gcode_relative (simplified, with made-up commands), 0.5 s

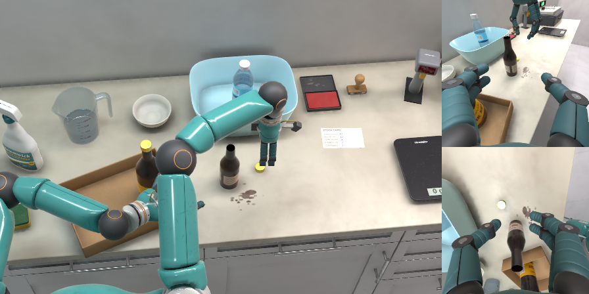R 514 -480 160, -1 0 -100, -100 9 1, 48, tips 0 -33 146, 12 32 147, -12 32 147. L 398 -253 178, 55 -76 -35, -83 -55 -11, 88, tips 0 53 146, 12 -52 147, -12 -52 147. Camera -491 -221 1630, 57 -8 -82, -10 -99 2

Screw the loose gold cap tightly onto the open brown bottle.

T1 G91 G1 X30.1 Y2.5 Z-57.9 A0.3 B-0.2 C19.0 S48.0
T2 G91 G1 X39.2 Y-55.8 Z-48.8 A-4.9 B3.7 C15.4 S88.5
